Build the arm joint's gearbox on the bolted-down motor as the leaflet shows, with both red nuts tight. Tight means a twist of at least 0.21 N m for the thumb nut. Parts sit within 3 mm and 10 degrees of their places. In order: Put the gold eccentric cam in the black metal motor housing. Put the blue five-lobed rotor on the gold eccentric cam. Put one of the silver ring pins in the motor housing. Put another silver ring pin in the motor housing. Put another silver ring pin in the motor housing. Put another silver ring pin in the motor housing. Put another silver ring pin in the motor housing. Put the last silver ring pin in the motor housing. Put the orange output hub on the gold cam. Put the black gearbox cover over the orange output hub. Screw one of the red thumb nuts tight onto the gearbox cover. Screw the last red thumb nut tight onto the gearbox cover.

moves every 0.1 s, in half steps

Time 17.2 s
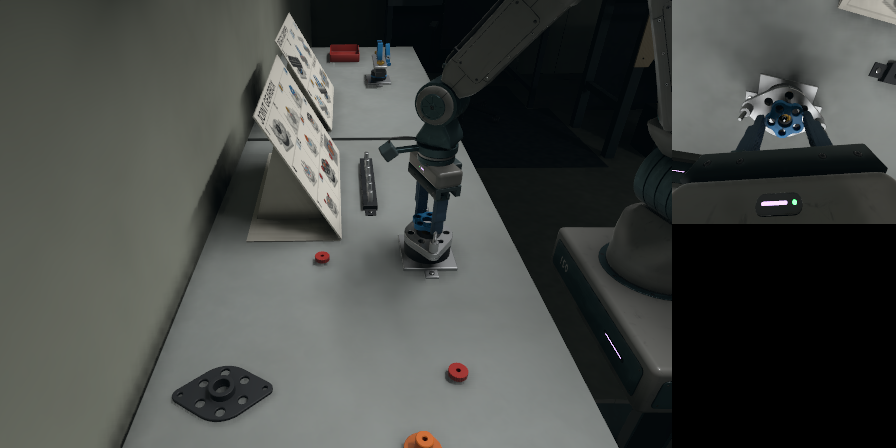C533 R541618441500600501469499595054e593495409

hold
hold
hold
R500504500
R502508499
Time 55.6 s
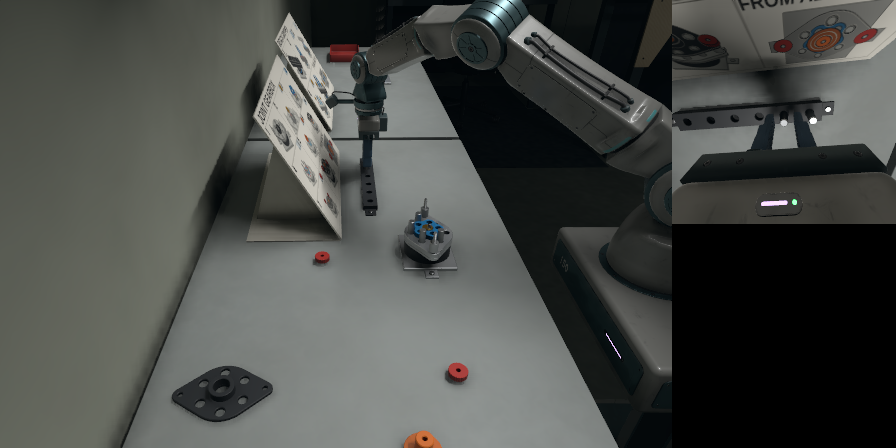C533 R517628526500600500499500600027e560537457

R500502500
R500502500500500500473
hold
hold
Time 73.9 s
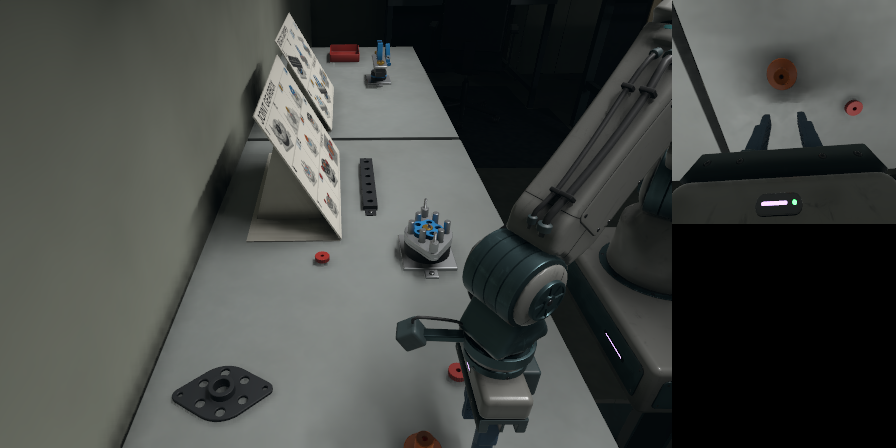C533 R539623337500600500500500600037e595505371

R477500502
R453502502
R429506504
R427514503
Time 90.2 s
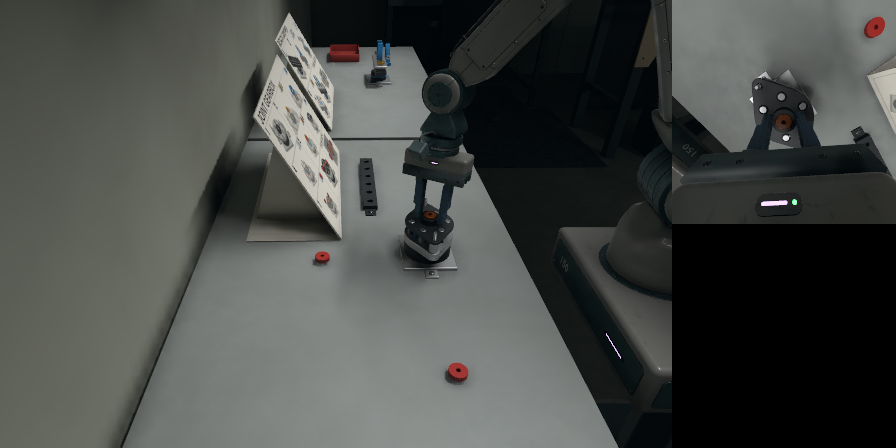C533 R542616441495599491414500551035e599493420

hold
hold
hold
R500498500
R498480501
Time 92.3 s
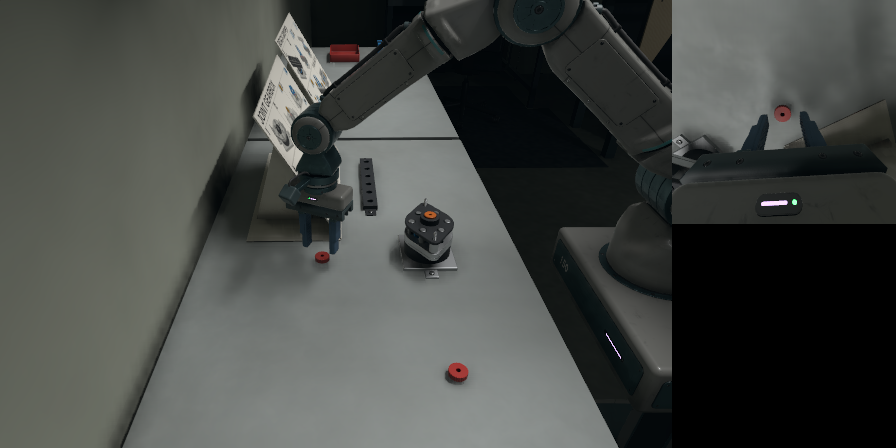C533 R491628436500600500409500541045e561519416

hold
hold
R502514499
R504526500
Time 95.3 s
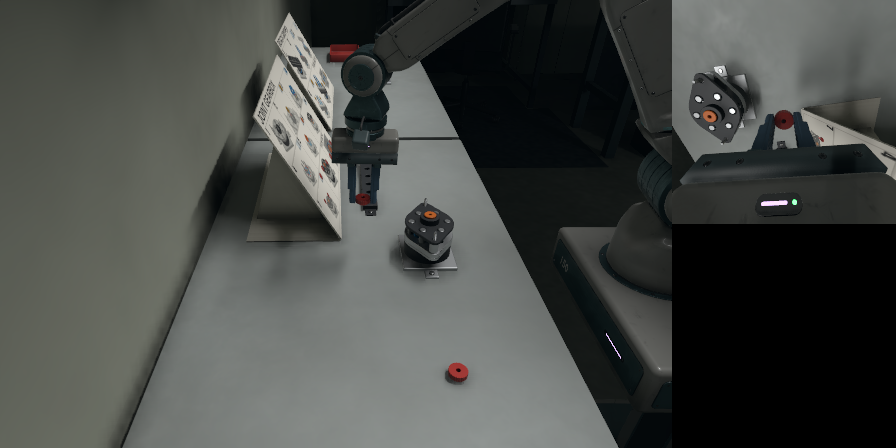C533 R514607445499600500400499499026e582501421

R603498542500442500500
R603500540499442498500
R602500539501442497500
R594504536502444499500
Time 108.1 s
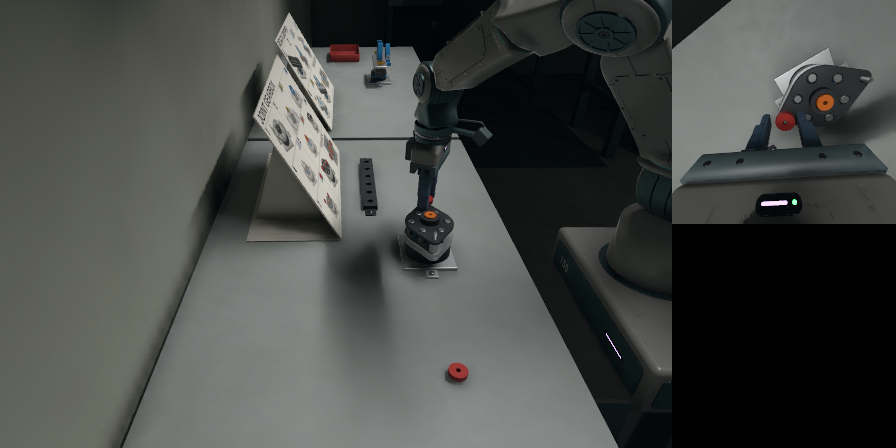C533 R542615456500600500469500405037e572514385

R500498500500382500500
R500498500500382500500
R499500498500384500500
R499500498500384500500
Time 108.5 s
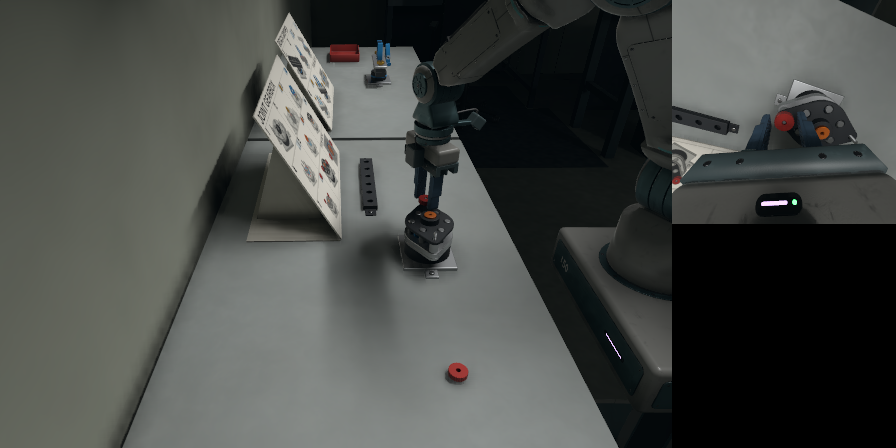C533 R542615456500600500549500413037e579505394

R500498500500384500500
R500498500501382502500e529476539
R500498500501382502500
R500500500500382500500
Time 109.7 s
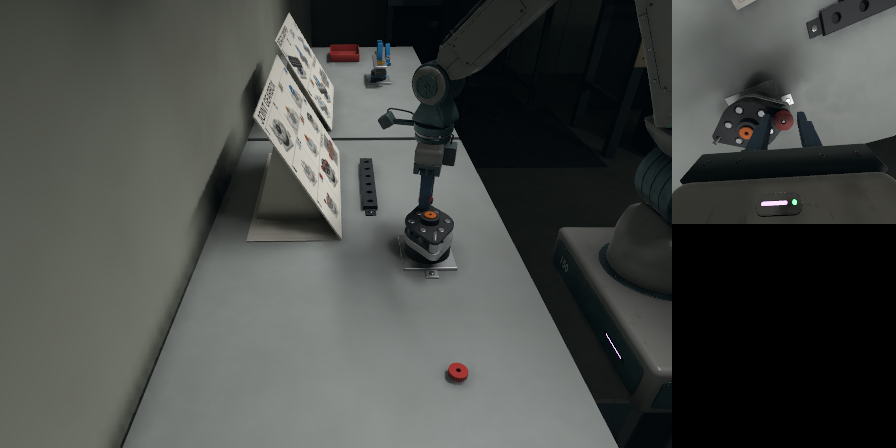C533 R542615456500600500516500599037e592496416

R500500500500384500500e509496515
R500500500501382502500
R500500500501382502500
R500498500500384500500
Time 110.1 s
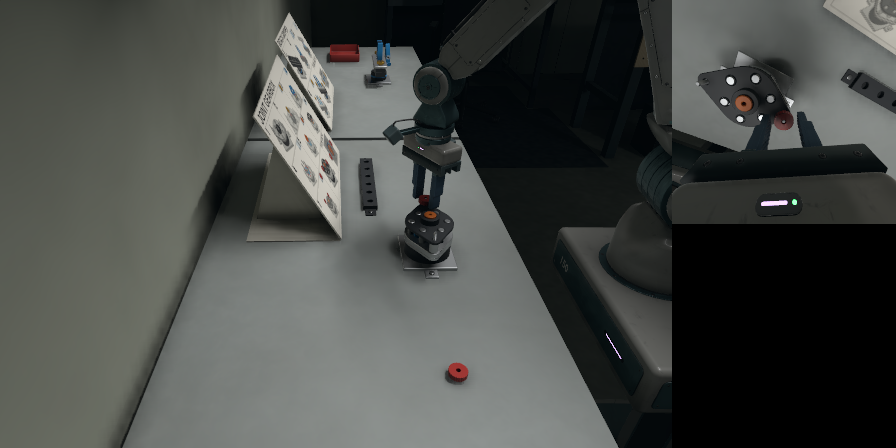C533 R542615456500600500439500579037e595495420

R500498500502384499500
R500500500500390500500
R500500500500428500500
R500500500500470500500
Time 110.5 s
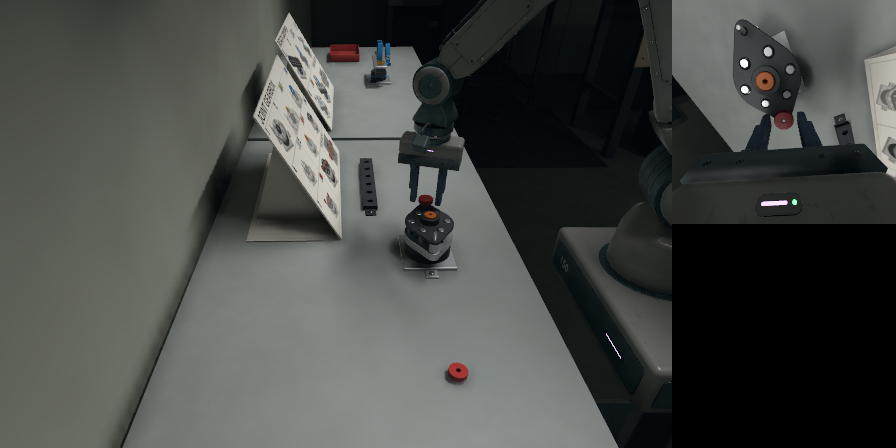C533 R542615456500600500404500529037e596495424

hold
R502500499500500500463
R500500500500502500500
R500500500
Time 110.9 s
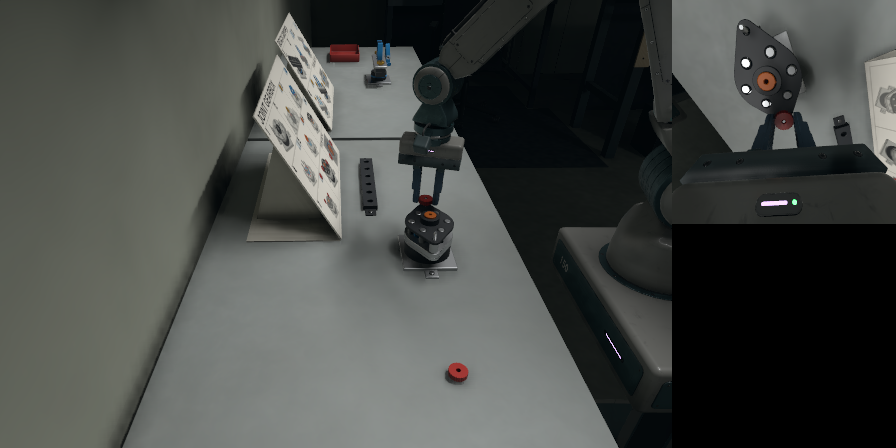C533 R542615456500600500404500529026e596495424

hold
R500500500500508500500
R500500500500546500500
R500500500500588500500
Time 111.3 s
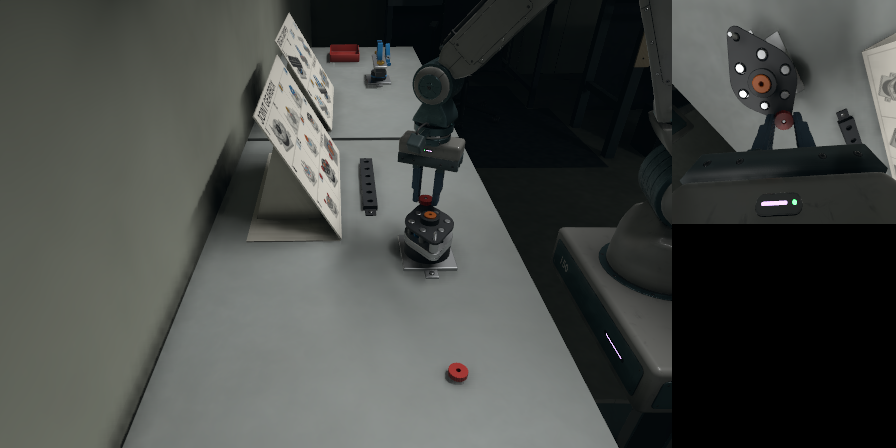C533 R542615456500600500412500547026e596495423

R500500500500612500500
R500500500500618500500e487502477
R500500500500618500500
R500500500500618500500
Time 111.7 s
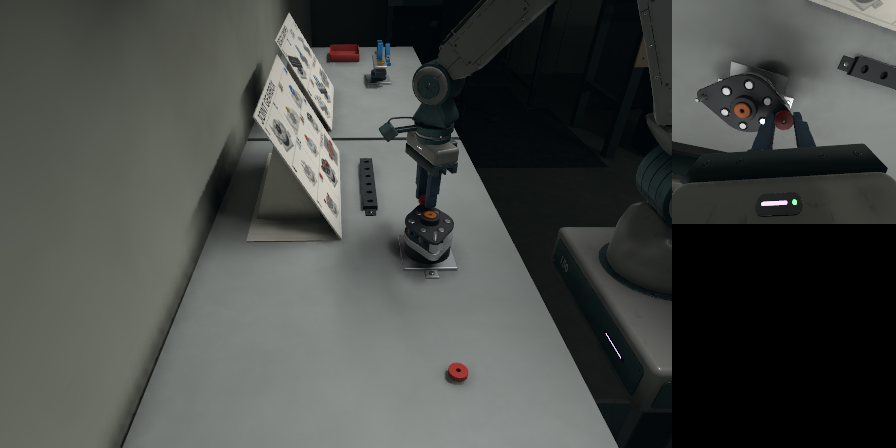C533 R542615456500600500474500597026e594495419

R500500500500618500500
R500502500500620500500
R500502500498620501500
R500502500498618501500e482508471
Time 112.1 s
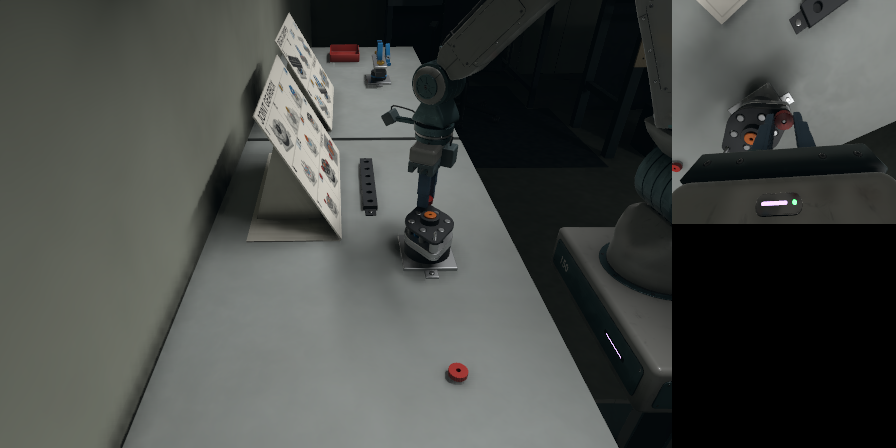C533 R542615456500600500554500584026e592496415

R500502500500618500500
R500502500500618500500
R500502500500618500500
R501502502498618501500
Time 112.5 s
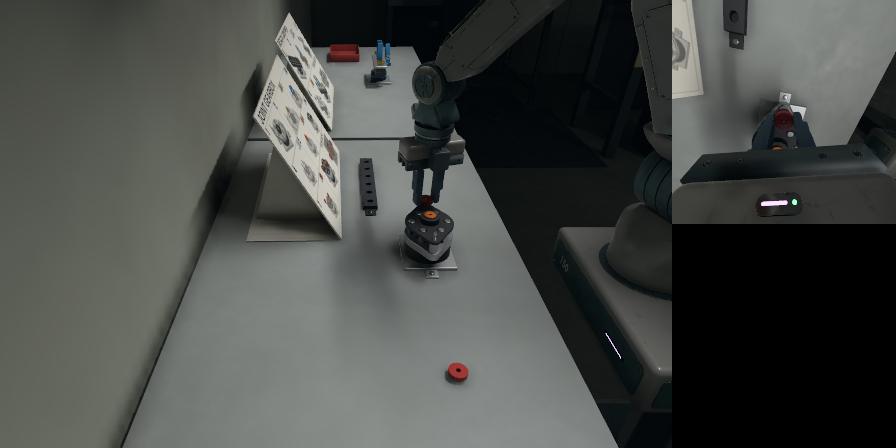C533 R542615456500600500598500517026e588498408

R501502502498618501500
R501502502500618500500e472520460
R501502502500618500500
R501502502499618498500
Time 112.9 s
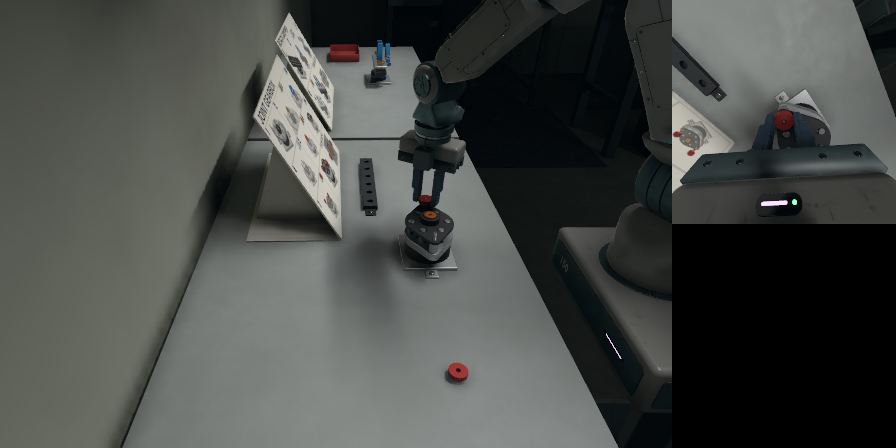C533 R542615456500600500580500439026e584501401

R501504502499620498500
R501504502500620500500
R501504502502618499500e463538449
R501504502501618497500
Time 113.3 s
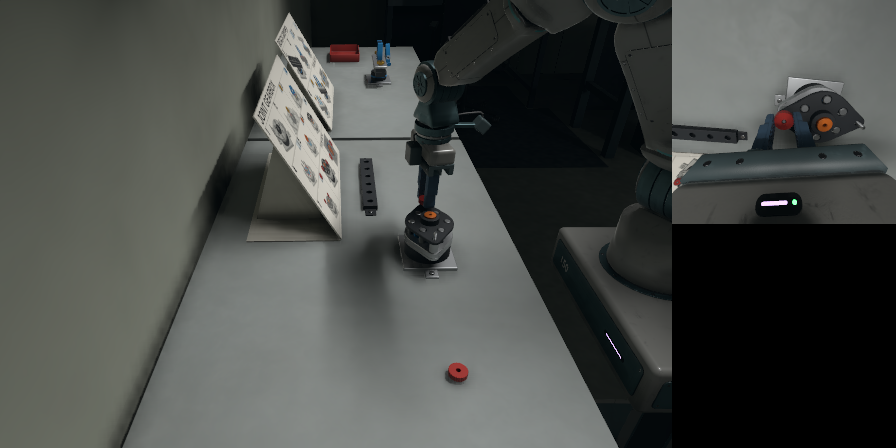C533 R542615456500600500509500400026e578507392

R501504502501618497500
R502504504500618500500
R502504504500618500500
R502504504500612500500e462554460
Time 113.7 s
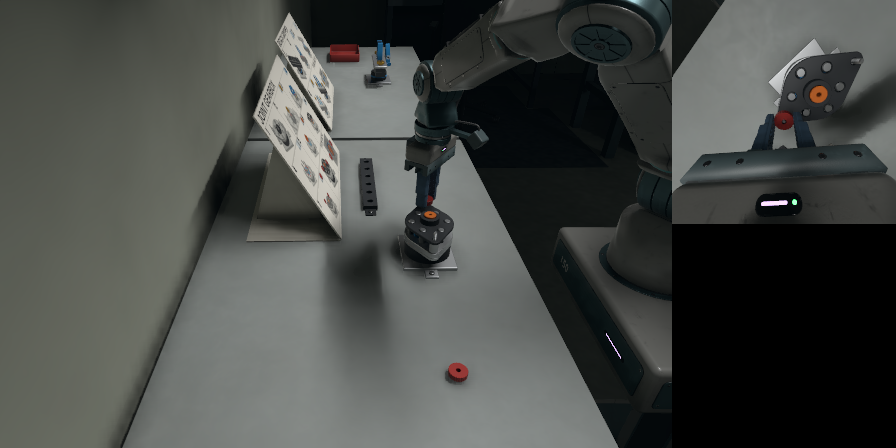C533 R542615455499600500433500426026e571515383

R502504504499574498500
hold
hold
R502504504502500499500
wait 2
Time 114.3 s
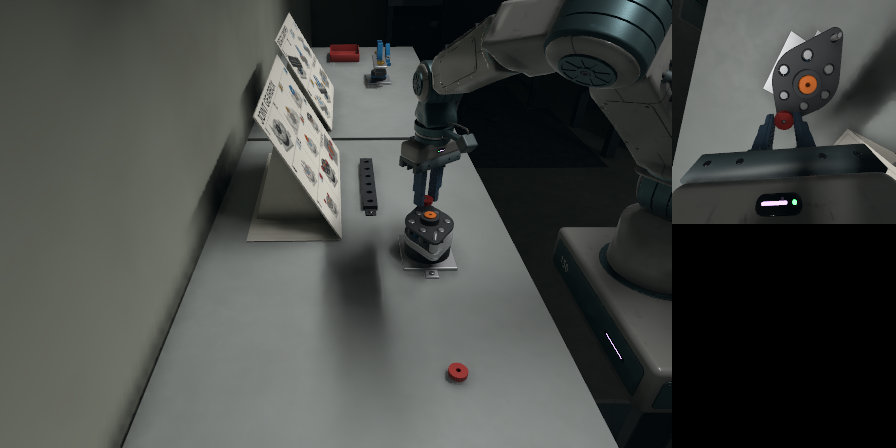C533 R542615455500600500418500443026e567520379

R500500500500500500500
hold
hold
hold
R501502502500452500511
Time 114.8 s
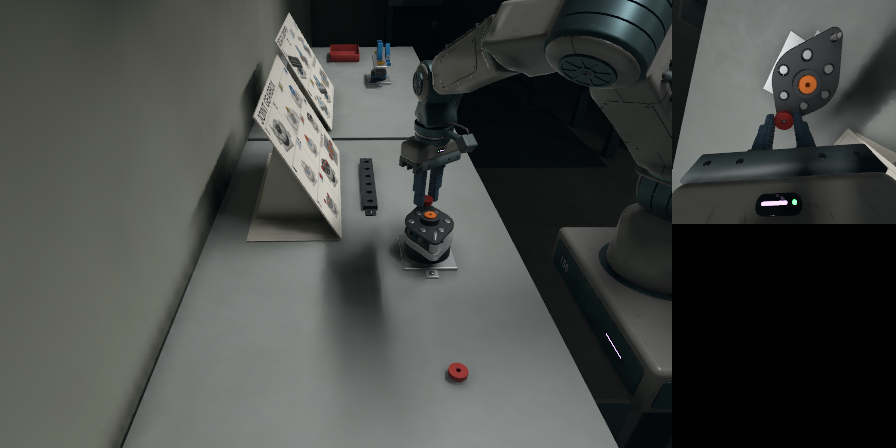C533 R542615455500600500418500443026e568520379

R502504504502406499500
R502502504500382500500
R500500500500382500500
R499500498500382500500
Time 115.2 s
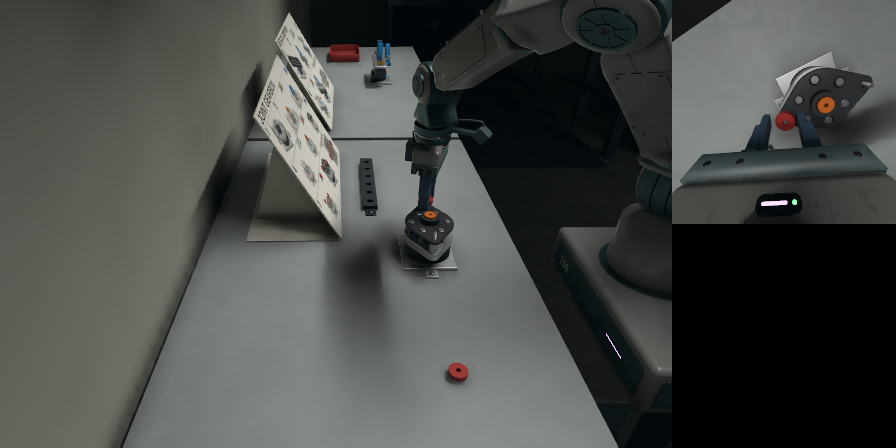C533 R542615456500600500475500403037e573512387

R500500500500382500500
R500498500500382500500
R500498500500382500500
R500498500500382500500e530472541
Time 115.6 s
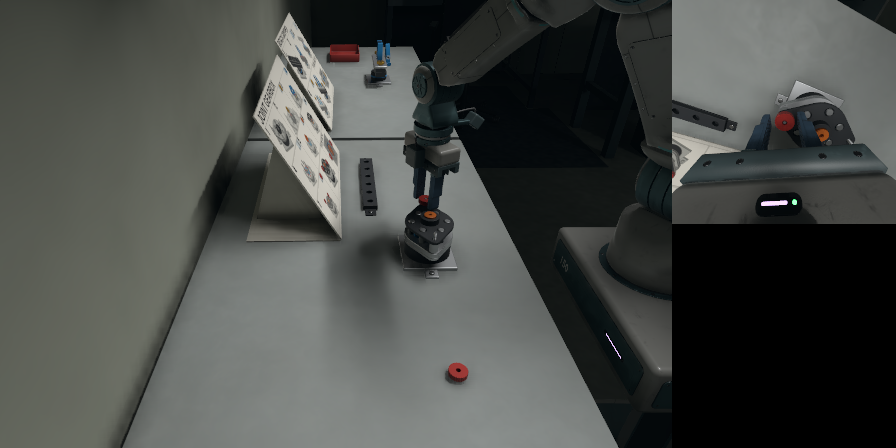C533 R542615456500600500555500416037e580504396

R500500500500382500500
R500500500500382500500
R500498500500382500500
R499498498498382501500
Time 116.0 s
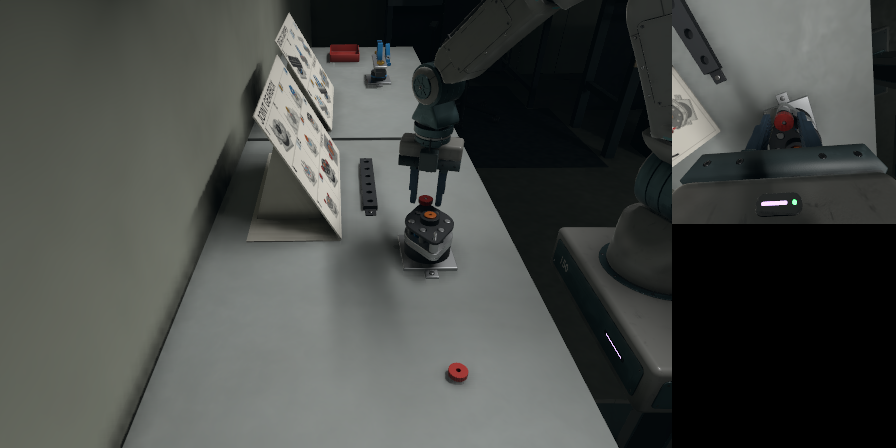C533 R542615456500600500599500484037e586499405

R499500498500382500500
R500500500500382500500
R500500500500382500500
R500498500500384500500e514492525
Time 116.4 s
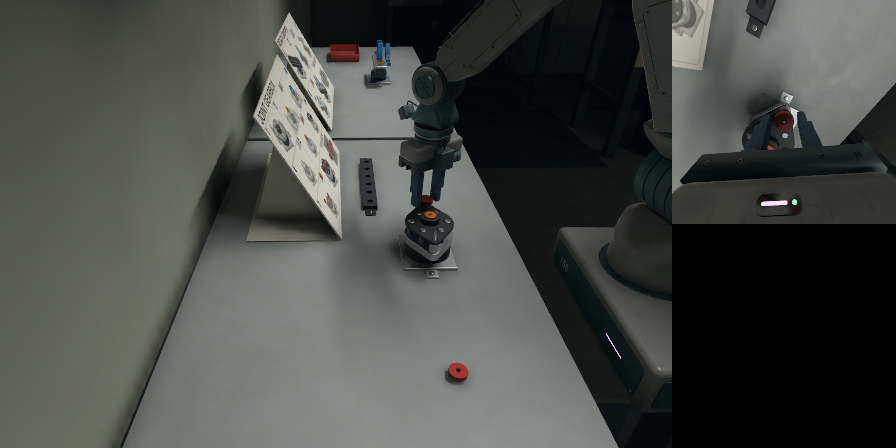C533 R542615456500600500579500562037e590497412

R500498500500384500500
R500500500500382500500
R500500500500382500500
R500500500500382500500
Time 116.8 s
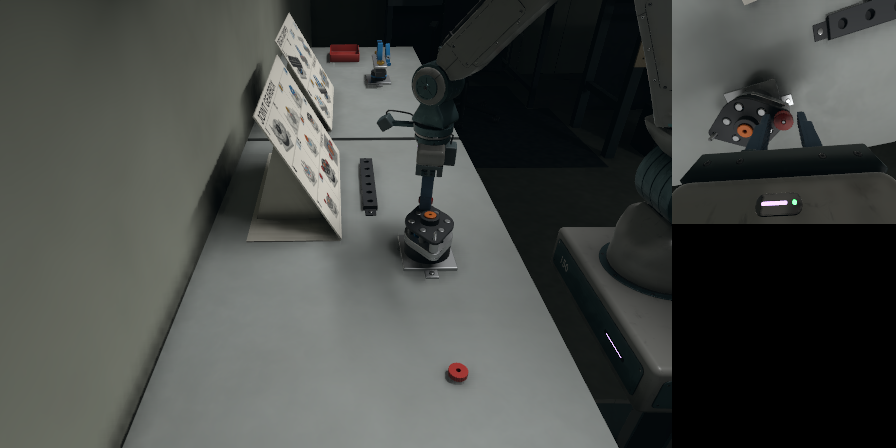C533 R542615456500600500508500600037e592496417

R500500500500382500500
R500500500500382500500
R500500500501382502500
R500498500501382502500
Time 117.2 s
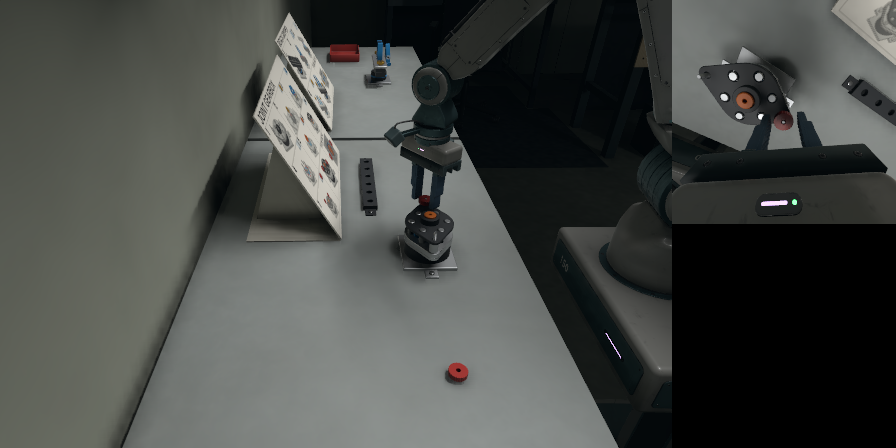C533 R542615456500600500432500573037e595495422

R500500500500390500500
R500500500500428500500
R500500500500470500500e501500497
hold
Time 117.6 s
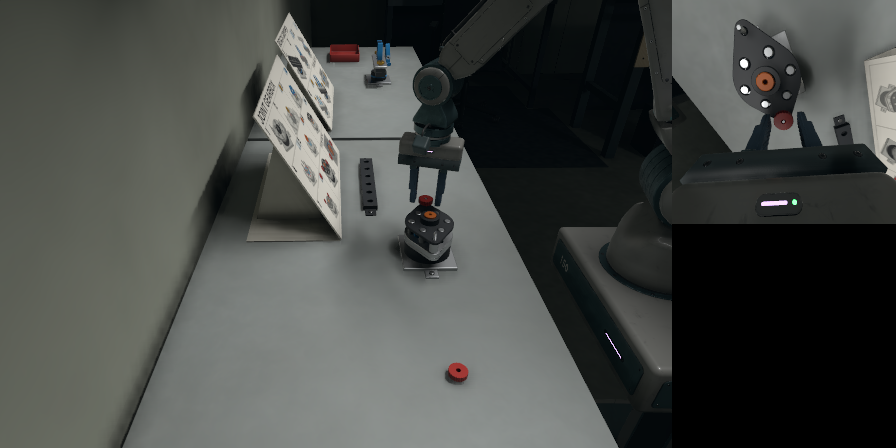C533 R542615456500600500404500529037e596495424

R500500500500500500463
hold
hold
R500500500
R500500500500508500500
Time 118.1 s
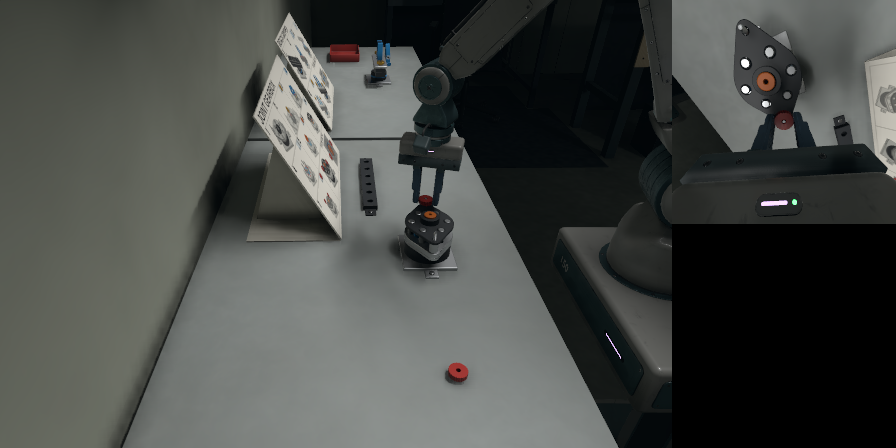C533 R542615456500600500404500529026e596495423

R500500500500546500500
R500500500500588500500
R500500500500614500500
R500500500500618500500
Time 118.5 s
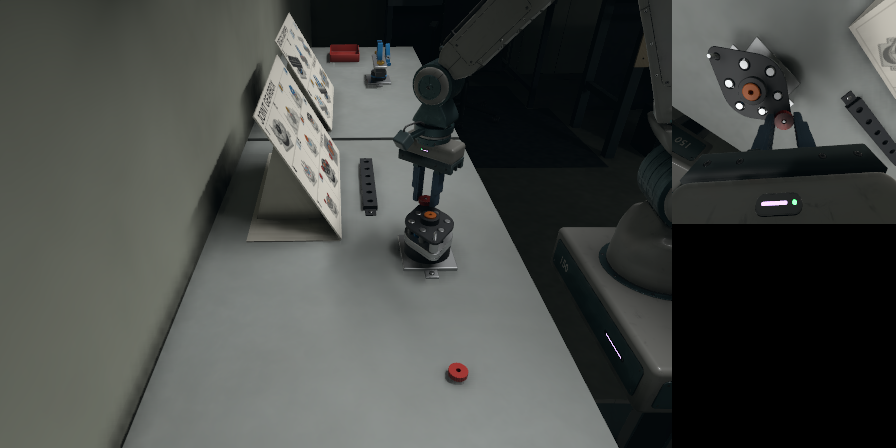C533 R542615456500600500430500572026e595495421

R500500500500618500500
R500502500500618500500
R500502500500618500500
R500502500498618501500e483506473
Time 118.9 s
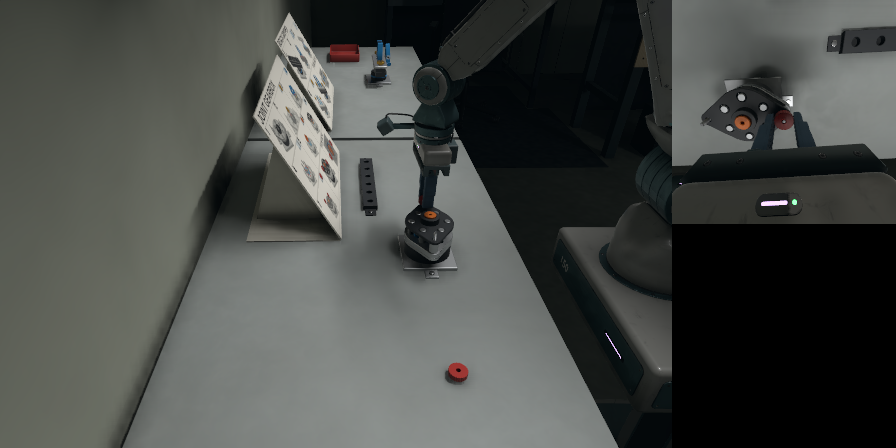C533 R542615456500600501506499600026e593495417

R500502500498618501500
R500502500500620500500
R500502500499620498500
R500502500497618499500
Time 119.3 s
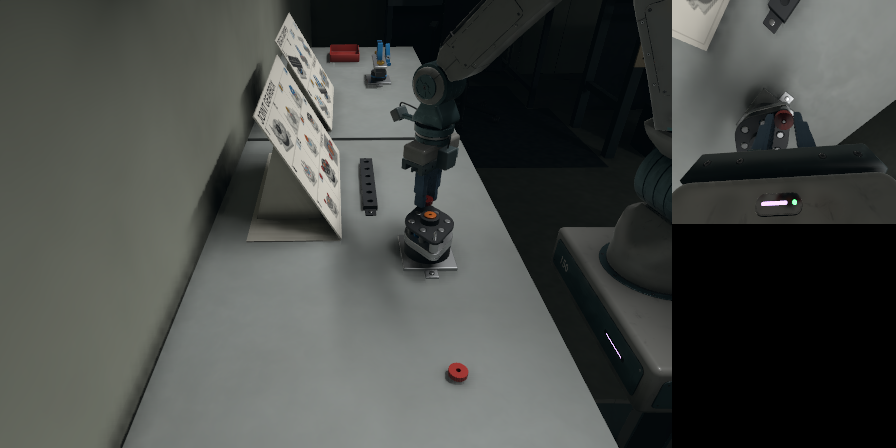C533 R542615456500600500578500563026e590497411

R501502502498618501500
R501502502500618500500
R501502502500618500500e475516461
R501502502500618500500
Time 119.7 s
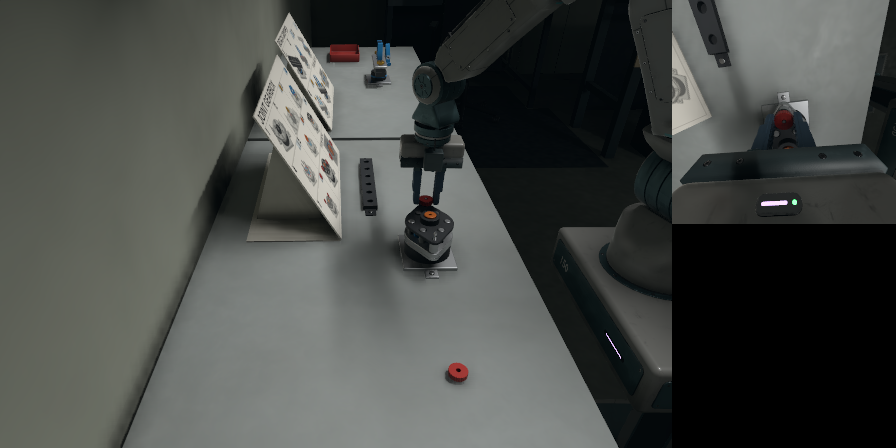C533 R542615456500600500599500486026e586499405

R501502502500618500500
R501504502500620500500
R501504502500620500500
R501504502501618497500e463536449
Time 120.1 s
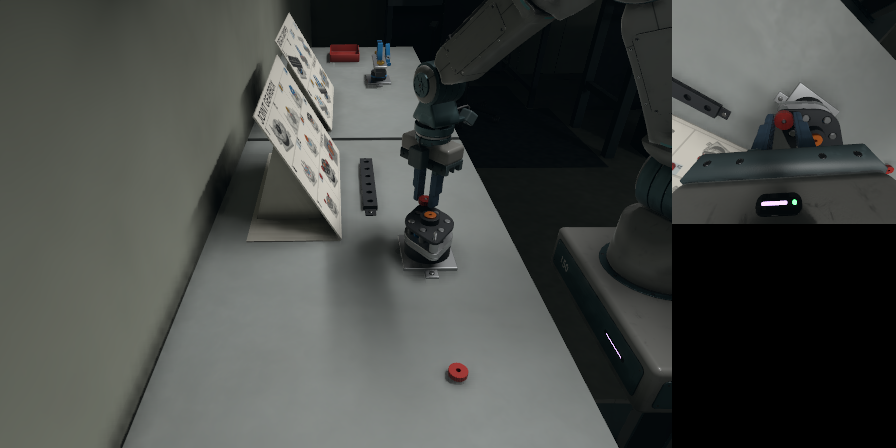C533 R542615456499600500556500417026e581503397

R501504502501618497500
R501504502499618498500
R501504502500618500500
R502504504500618500500
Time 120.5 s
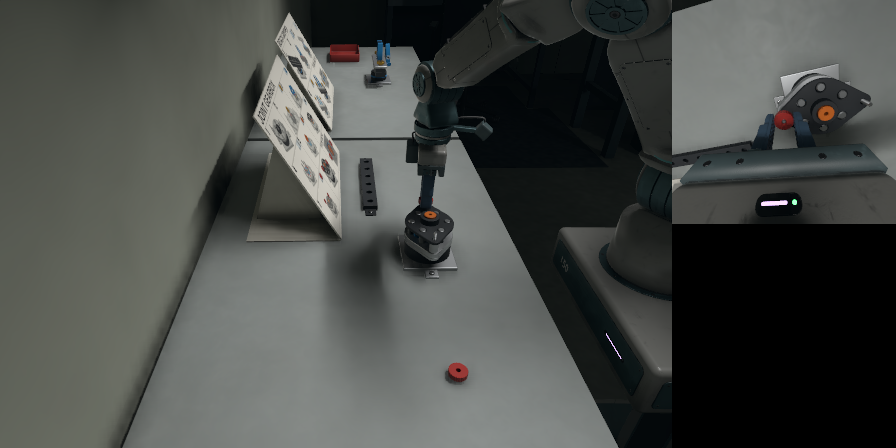C533 R542615456500600500478500403026e574511387

R502504504501618497500e458554453
R502504504501612497500
R502504504502574499500
hold
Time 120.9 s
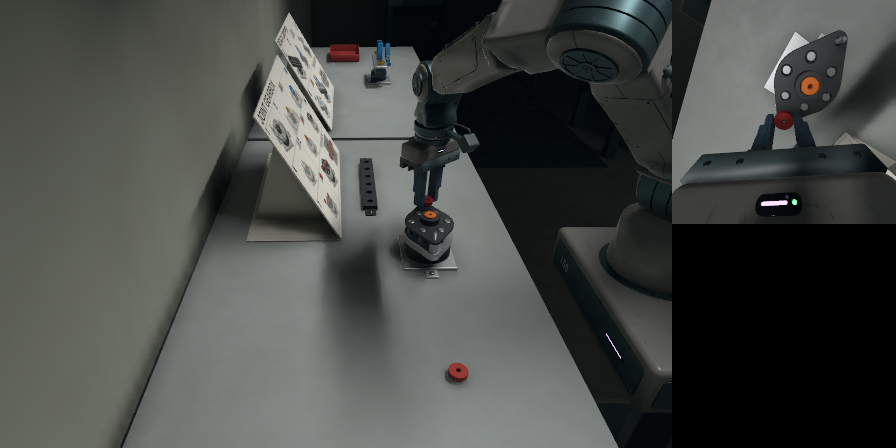C533 R542615455500600500419500441026e568520380

hold
hold
R500500500500500500500
hold
hold
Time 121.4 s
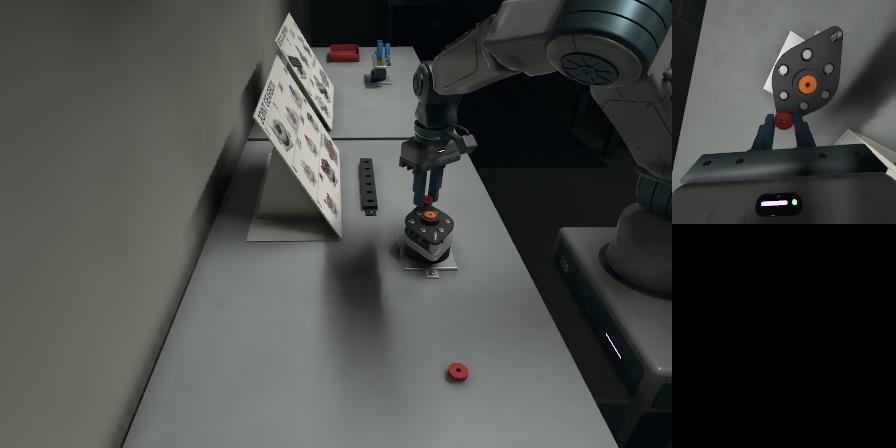C533 R542615455500600500417500444026e568520379

hold
R501502502499452498510
R501504502500406500500
R501502502500382500500
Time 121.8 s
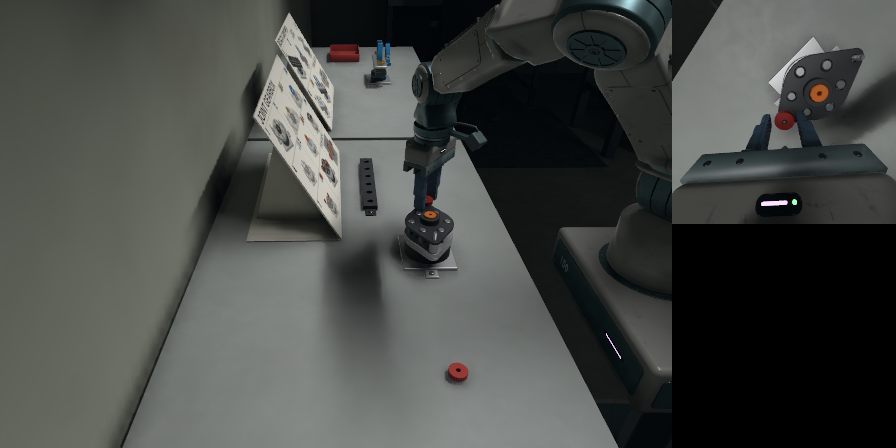C533 R542616456500600500447500415036e570516382

R500500500500382500500
R499500498500382500500
R500500500500382500500
R500498500500382500500
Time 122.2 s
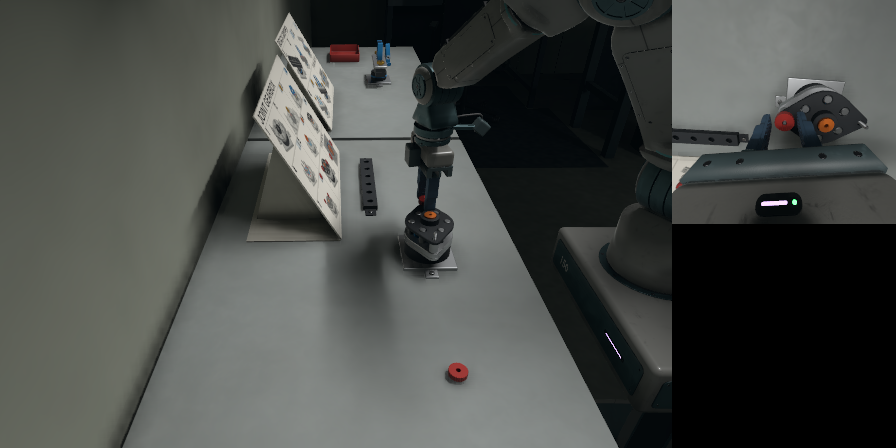C533 R542616456500600500526500404036e577507392

R500498500500382500500
R500498500500382500500e530472541
R500500500500382500500
R500500500500382500500
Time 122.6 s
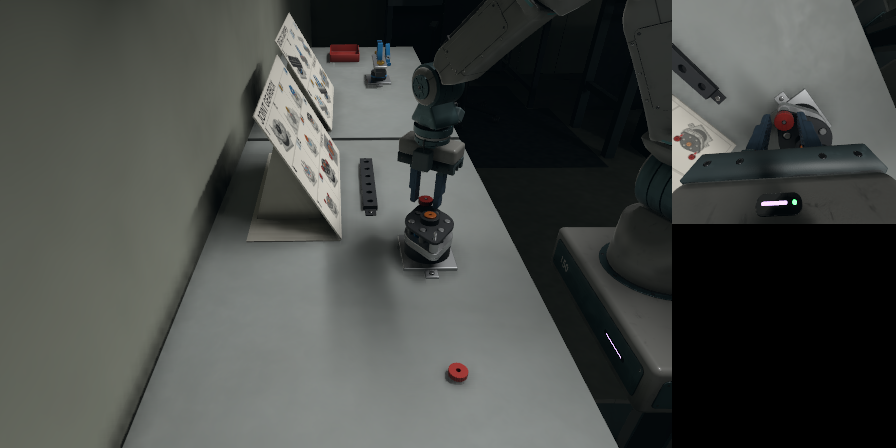C533 R542616456500600501589500454036e583502400

R500498500498382501500
R500498500498382501500
R500500500500382500500
R500500500500382500500
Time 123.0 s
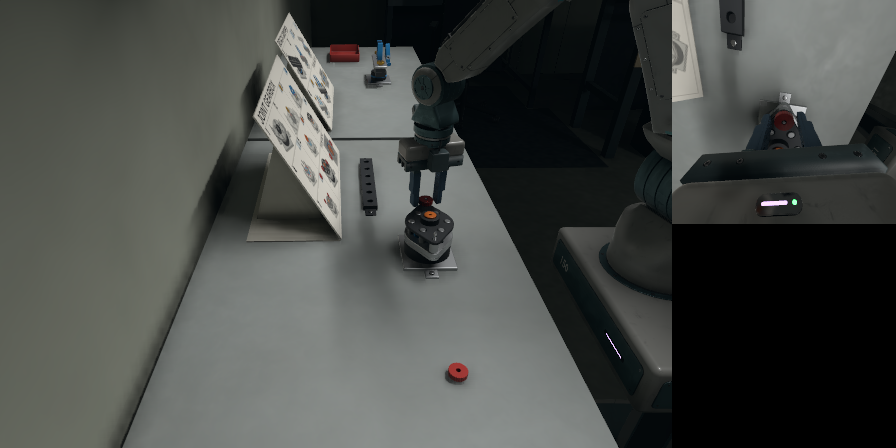C533 R542616456500600500594500535036e588498409

R500498500500382500500
R500498500501384502500
R499500498501382502500e514494520
R500500500500382500500
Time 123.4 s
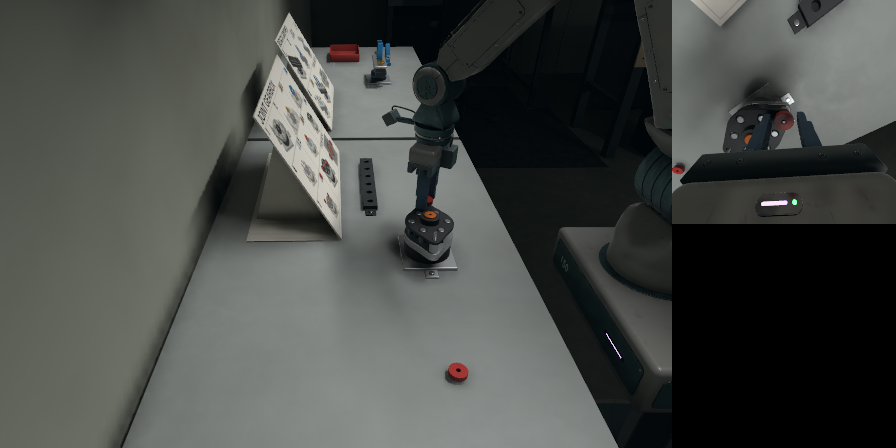C533 R542616456500600500538500593036e591496415

R500500500500382500500
R500500500500382500500
R500500500500382500500
R500500500502382499500
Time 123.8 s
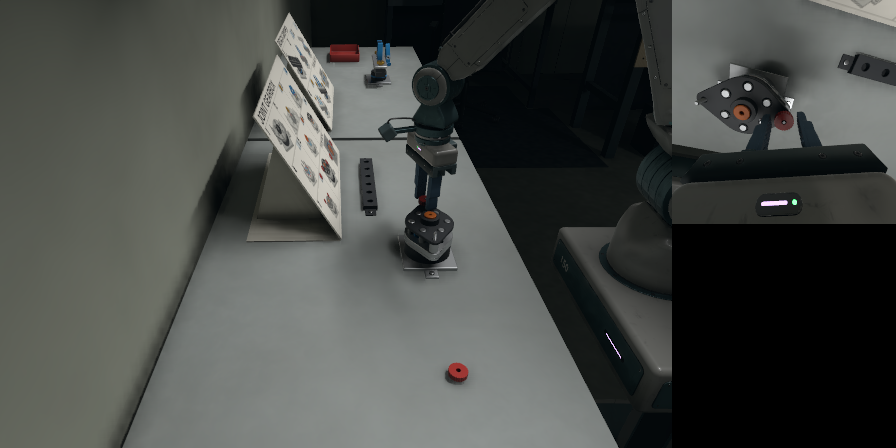C533 R542616456500600500458500591036e593495419

R500500500501382502500
R502498499501382502500
R500498500500390500500
R500500500500428500500
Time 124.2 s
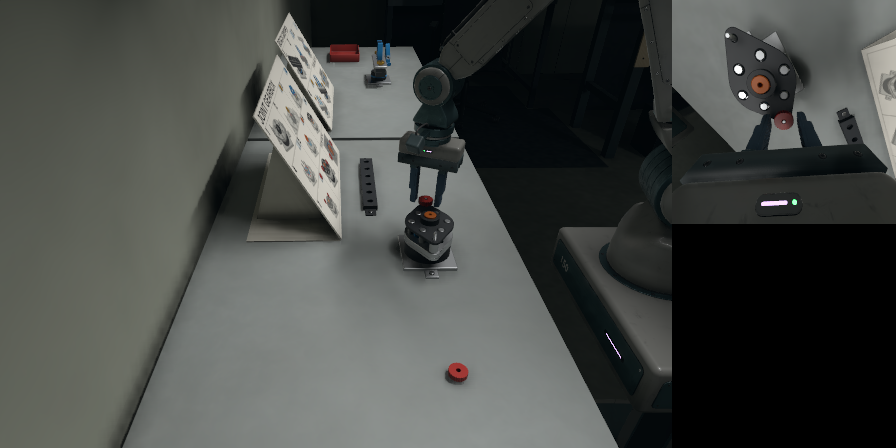C533 R542615456500600500406500534036e596495424

R500502500500470500500
R500500500
R500500500500500500464
R500500500
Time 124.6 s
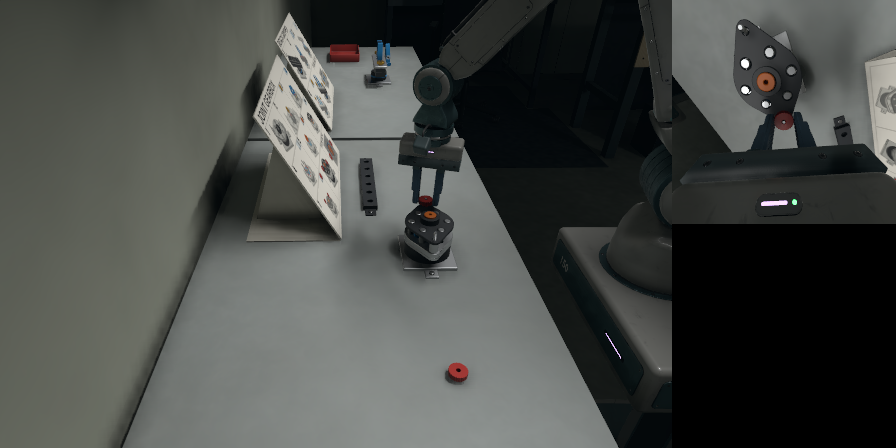C533 R542615456500600500404500529027e596495424

hold
hold
R500500500500508500500
R500500500500544500500
R500500500500582500500
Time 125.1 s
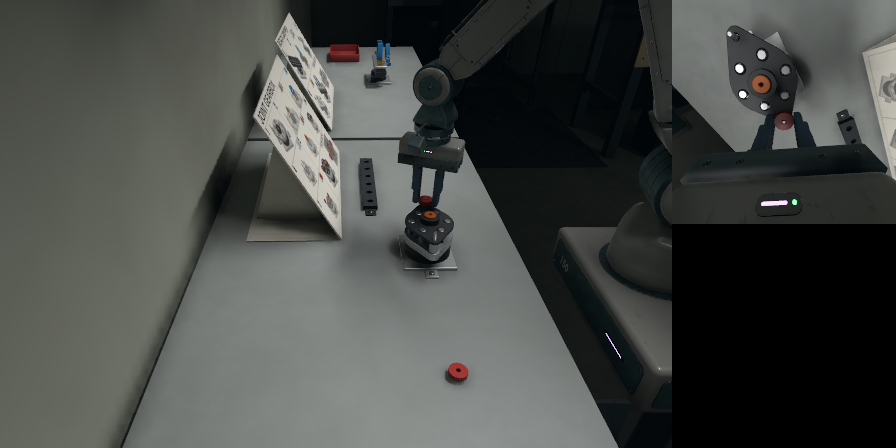C533 R542615456500600500411500547027e596495424

R500500500500604500500e487502477
R500500500500610500500
R500500500500610500500
R500500500500610500500
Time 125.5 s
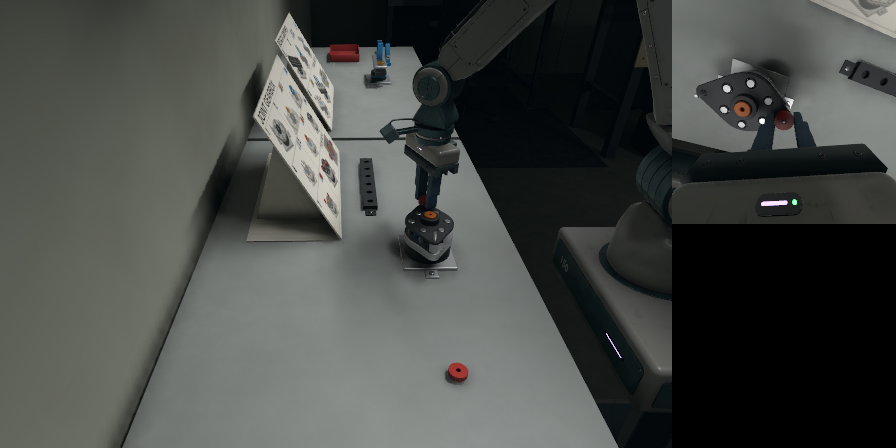C533 R542615456500600500468500595027e594495419

R500500500500610500500
R500500500500610500500
R500502500498610501500
R500502500498610501500
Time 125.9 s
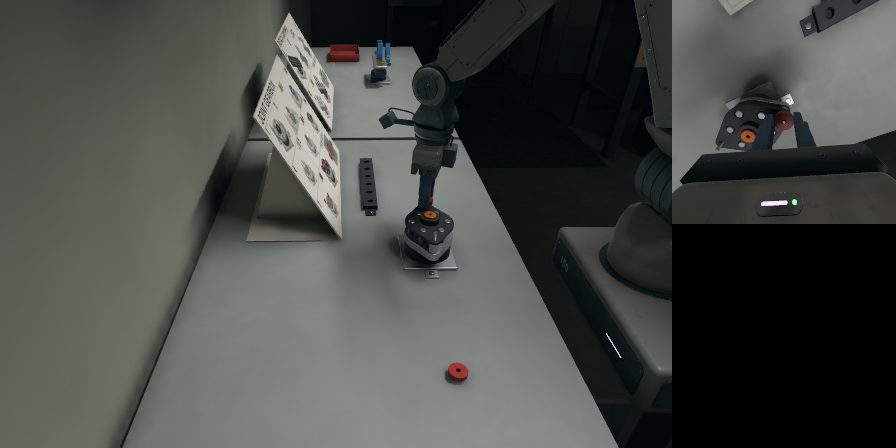C533 R542615456500600501543500590027e592496416

R500502500498610501500
R500502500498610501500e482510471
R500502500498610501500
R500502500498610501500
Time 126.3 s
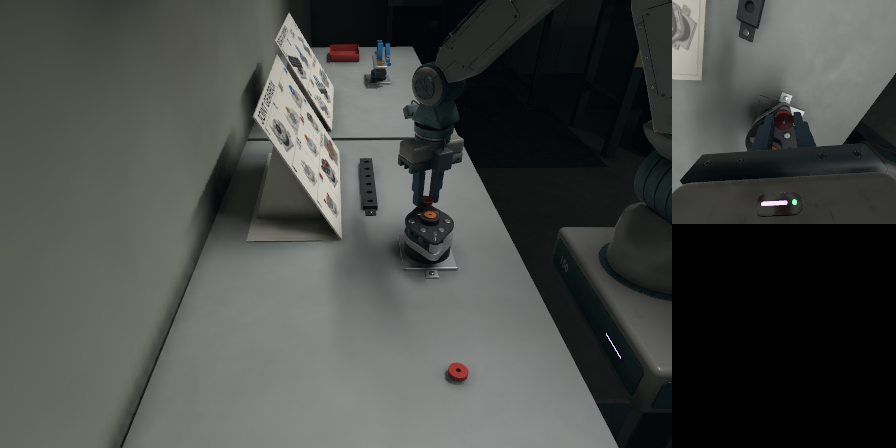C533 R542615456500600501594500535027e589497410

R500502500498610501500
R500502500498610501500
R500502500500610500500
R500502500500606500500e473520462
